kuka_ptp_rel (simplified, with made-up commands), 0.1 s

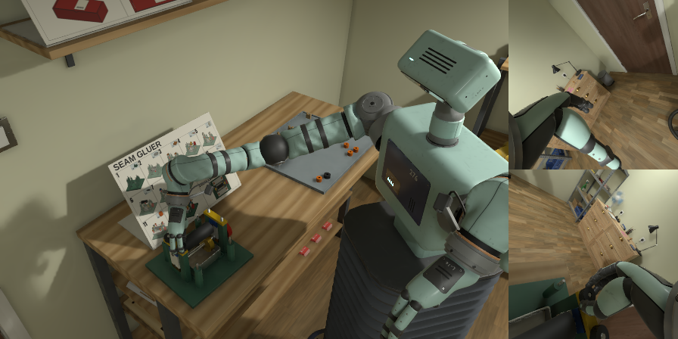R joints 66 23 -25 46 97 -89 -24, 629 -115 158, 0 0 -100, 37 93 -1, 18, tips 13 25 104, 20 56 105, 5 55 104. L joints 116 119 -71 128 137 -115 92, 317 392 476, 0 0 -100, -94 -34 0, 81, tips 13 10 103, 18 -89 104, 3 -90 105. Torso joints 310. Base. Camera 608 659 992, -18 -77 -61, -97 23 0

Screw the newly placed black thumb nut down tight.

R: PTP_REL {A1 -2.04, A2 1.58, A3 -2.43, A4 6.85, A5 -7.86, A6 3.08, A7 15.22}
R: GRIP(2.9)
R: SET_thumb({thumb_x 0.2, thumb_y 1.5, thumb_z -0.6})
R: SET_index({index_x -0.1, index_y -1.0, index_z -0.6})
R: SET_middle({middle_x -0.1, middle_y -1.8, middle_z -0.3})
L: PTP_REL {A1 -0.02, A2 0.00, A3 -0.04, A4 -0.03, A5 -0.06, A6 0.06, A7 -0.06}
